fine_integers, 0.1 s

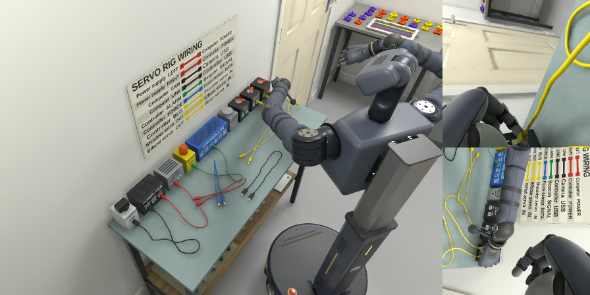R 508 -220 341, 67 -4 -74, 6 100 0, 17, tips 15 25 124, 15 69 125, 6 43 74, -10 40 66, -22 39 60. L 772 -19 43, 54 34 -77, -54 84 -1, 1, tips 15 -35 123, 16 -57 124, 7 -45 62, -10 -43 56, -22 -42 51. Base. Camera -530 743 1172, 64 -23 -73, -33 -94 0
50769,-21962,34133,687,24086,-274,1667,1490,2453,12425,1532,6891,12549,608,4349,7436,-1008,4003,6583,-2169,3908,5952,77186,-1875,4338,-6962,23603,2440,67,1528,-3542,12350,1605,-5739,12409,692,-4477,6246,-1041,-4267,5582,-2178,-4167,5055,0,0,0

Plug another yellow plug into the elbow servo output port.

50804,-21944,34128,685,24088,-279,1643,1501,2457,12426,1538,6845,12561,602,4357,7454,-1009,4002,6576,-2144,3919,5950,77362,-1735,4319,-6953,23597,2444,177,1526,-3477,12335,1605,-5939,12409,688,-4485,6249,-1064,-4298,5569,-2099,-4085,5115,8,0,3
